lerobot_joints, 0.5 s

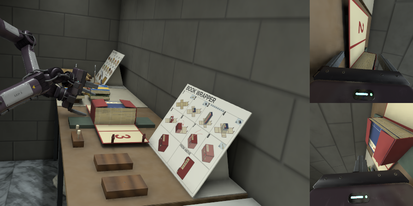R joints 17 15 -51 106 20 -37 -74, 575 64 188, 88 41 -25, -23 -10 -97, 0. L joints 64 50 -123 103 51 -49 -19, 570 202 64, 94 0 -34, 34 0 94, 105. Torso joints 741. Base. Camera 364 -1248 457, 35 90 -24, 93 -34 11
{"right_j1.pos": 16.6, "right_j2.pos": 15.2, "right_j3.pos": -51.3, "right_j4.pos": 106.4, "right_j5.pos": 20.3, "right_j6.pos": -37.2, "right_j7.pos": -73.7, "right_grip.pos": 0, "left_j1.pos": 63.6, "left_j2.pos": 49.7, "left_j3.pos": -122.5, "left_j4.pos": 103.0, "left_j5.pos": 50.5, "left_j6.pos": -49.1, "left_j7.pos": -19.1, "left_grip.pos": 96, "t1.pos": 740.9, "forward.pos": 0.0, "left.pos": 0.0, "turn_left.pos": 0.0}

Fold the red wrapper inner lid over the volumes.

{"right_j1.pos": 16.6, "right_j2.pos": 15.2, "right_j3.pos": -51.4, "right_j4.pos": 106.5, "right_j5.pos": 20.4, "right_j6.pos": -37.2, "right_j7.pos": -73.7, "right_grip.pos": 0, "left_j1.pos": 65.3, "left_j2.pos": 51.5, "left_j3.pos": -119.0, "left_j4.pos": 102.9, "left_j5.pos": 43.1, "left_j6.pos": -48.4, "left_j7.pos": -15.6, "left_grip.pos": 96, "t1.pos": 740.9, "forward.pos": 0.0, "left.pos": 0.0, "turn_left.pos": 0.0}
